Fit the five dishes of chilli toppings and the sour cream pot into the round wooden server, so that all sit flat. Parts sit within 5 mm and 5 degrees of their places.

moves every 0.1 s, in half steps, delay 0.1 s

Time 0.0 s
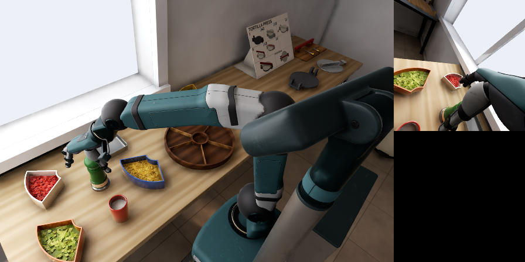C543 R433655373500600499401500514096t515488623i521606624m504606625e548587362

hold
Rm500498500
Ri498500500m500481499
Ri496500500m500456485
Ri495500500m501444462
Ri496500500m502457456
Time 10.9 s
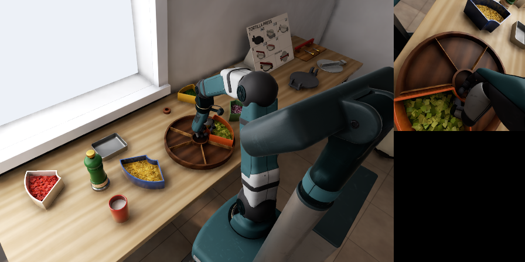C543 R528700460556580523426560469002t518534607i519556607m506545563e546593392

hold
hold
R500500500t500507496i500497500
R500498500t500502498i500499500
Rt500499500i500501500
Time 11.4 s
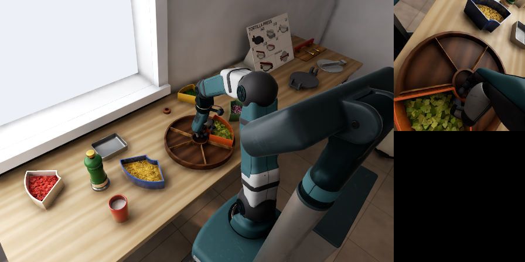C543 R528700460556580523426560469002t518534607i519555607m506545563e546593392

R500498500t500497500i500503500
Rt500495500i499505500
Rt500494500i499508500m500499505
Rt500497499m500499506
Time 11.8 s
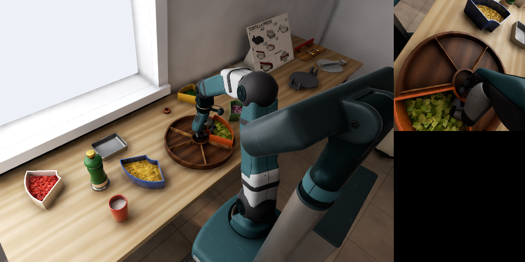C543 R528700460556580523426560469006t518531607i519558607m506545563e546593391

R500496500t500500499i500504501m500500506
R500478500t500502499i500501501m500500506
R502454502m500500506
R505430507502502500500
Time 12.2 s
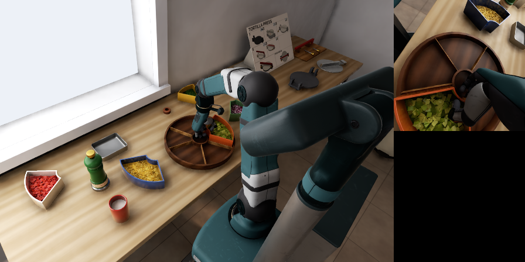C543 R528699460556580523426560469011t518528606i518564608m506544569e546593391

R510418517506506503500i500501500
R528424545514514505500
R545438573521522508500t499499500i499502500
R559464596520528506500
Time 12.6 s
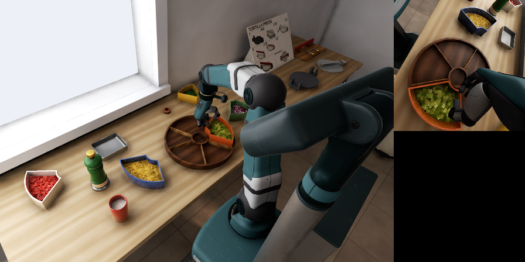C543 R530683465555580525424560475010t518529606i518565608m506544574e549590385

R564486605514530505500t499498500
R568506611510530503500
R568518609508530503500i500501500
R563530599508528503500t500499500
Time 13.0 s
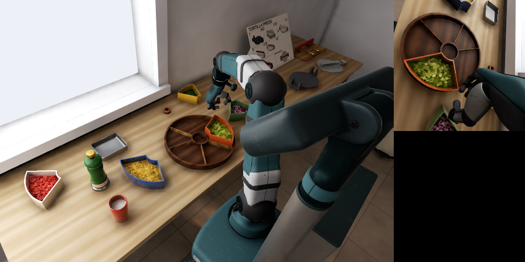C543 R542679485557579521419559498013t517527606i517566608m506544574e551594395

R554538586508524503500
R542536564508518503500
R530528545508512501500
R517520528506506501500
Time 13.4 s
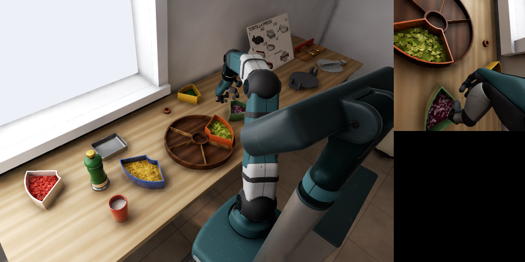C543 R553685503559580514419557515014t517527606i517567608m506544574e554602410

R510512517504504500500
R505506509
hold
hold
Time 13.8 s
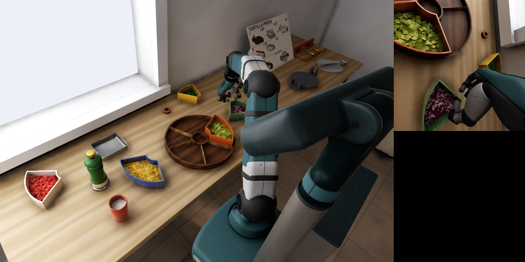C543 R556688507559580514419556520014t517527606i517567608m506544574e555604413

hold
R501514508484500498500
R501528514466500497500
R500548518464500498500
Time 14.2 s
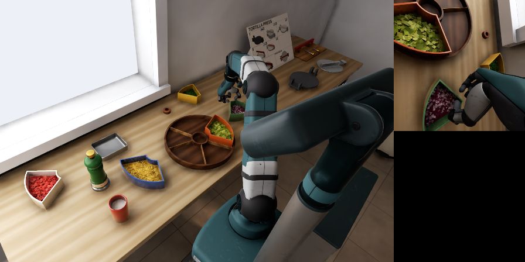C543 R556690507559580509420558515014t517527606i517567608m506544574e554606415

R501556512474500497500
R502556504486500499500
R500550502
R500538500
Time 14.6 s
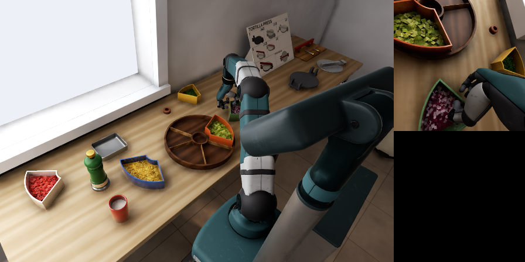C543 R556701509560580495420560505014t517527606i517567608m506544574e554619427

R500524500
hold
hold
hold
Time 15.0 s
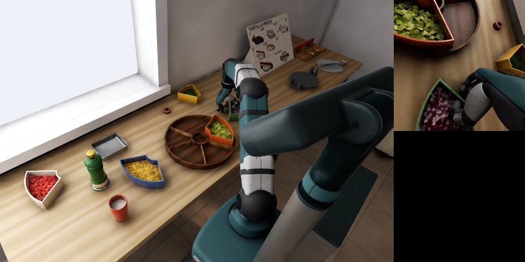C543 R556705509560580496420560506014t517527606i517567608m506544574e554621429

Rt501505500i501495500
hold
Ri500495500
Rt500502500i500495500
Rt500501500i501495500
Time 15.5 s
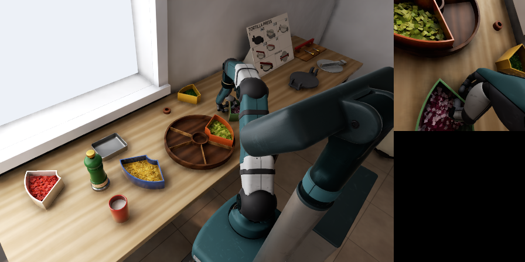C543 R556705509560580496420560506007t518531606i518563608m506544574e554621429

Rt500501500i501495500
Rt500503500i501494500
Rt500504500i500495500
Rt500500499i500499499
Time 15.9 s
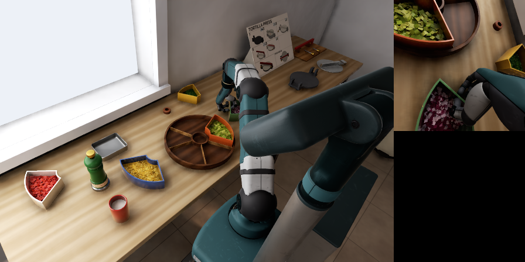C543 R556705509560580496420560506003t518533607i519557609m506544574e554621429

Rt500502498i500497497m500500499
Rt501505497i501495496m500500497
Rt501506497
Rm500500497
R500494500t500506497i501494498m500500497
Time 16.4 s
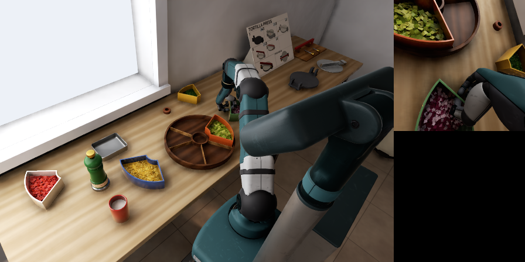C543 R556705509560580496420560506001t518533606i519556607m506544571e554621429

R498482500m500500497
R498460500m500500497
R497438494
R487424467500498500500i501495498m500500497
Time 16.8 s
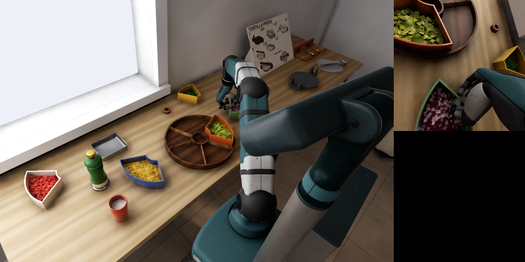C543 R556700509560580496420560506001t518533607i519555607m507544568e554620428

R474418437500494500500
R459426408500492500500
R453442389500490500500t500507496m500500497
R448460378498488500500
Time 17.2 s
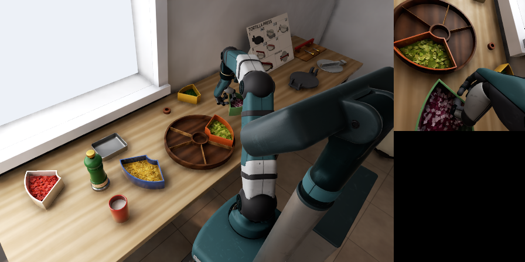C543 R550685495560580499420560502001t518534607i519555607m507544565e552607416

R446468374498488500500
R444476374498488500500
R444482372498488500500
R446492372498488500500
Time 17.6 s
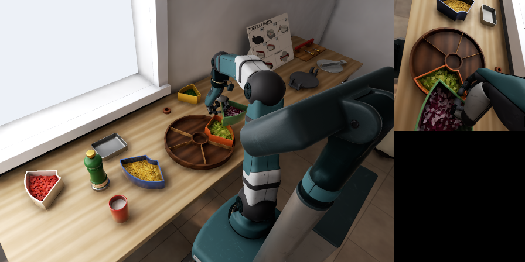C543 R539679470560580505420560495001t518534607i519555607m507544563e551593393

R446502372498490500500
R448512378498490500500
R452520391498490500500
R466526418498492500500
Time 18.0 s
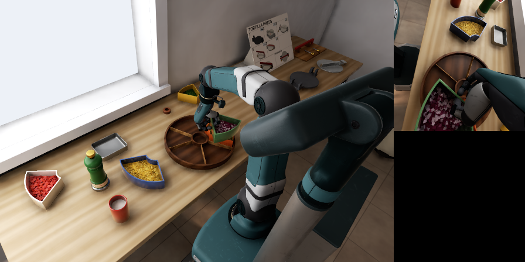C543 R528680445559580510421560489001t518534607i519555607m507544563e553587373

R477528446498496500500
R489524473
R495520491
R498510498498500500500t501507495i501496499m500501500
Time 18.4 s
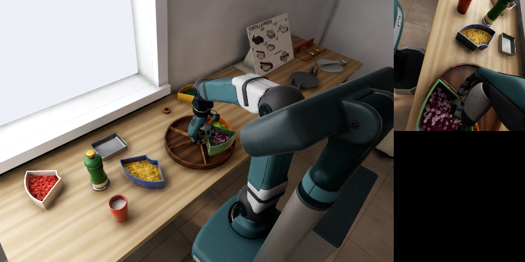C543 R524685435559580511421560486001t518534607i519555607m507544563e554586367

R500504500
hold
hold
R496512502
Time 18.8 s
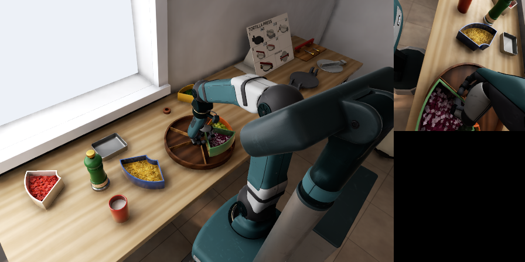C543 R524686435559580511421560486001t518534607i520555608m507545563e554586368

R492526501
R494532501
R498530502
R500526500500500500500
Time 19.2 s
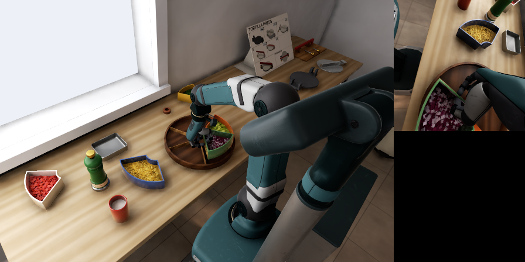C543 R523692435559580511421560486001t518534607i520555608m507545563e552587371

R500522500
R500516500
R500512500
R500512498
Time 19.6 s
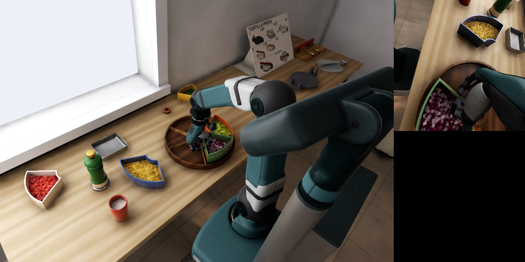C543 R523696435559580511421560486001t518534607i520555608m507545563e551587373

R500514498
R500514500
R500512500
R500512500
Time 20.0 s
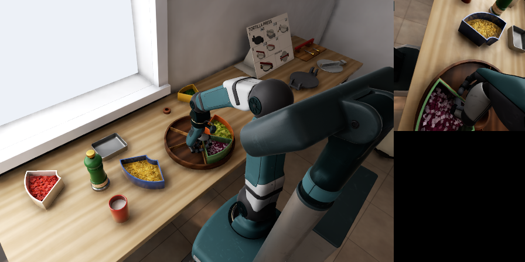C543 R523699435559580511421560486001t518534607i520555608m507545563e550588375

R500510500
hold
hold
R500500500
hold
